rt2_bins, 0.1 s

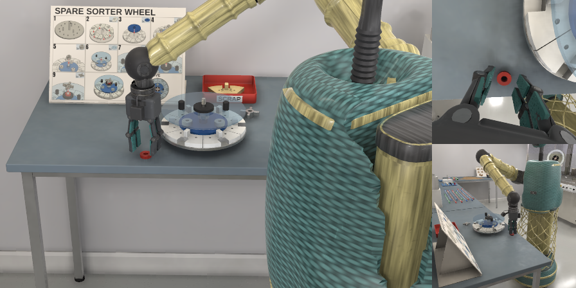R 733 36 38, 0 -1 -100, -84 -55 1, 47. Base. Camera -723 932 958, 69 -54 -47, -61 -79 2

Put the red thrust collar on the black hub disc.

0 128 127 124 128 128 128 148 128 128 128
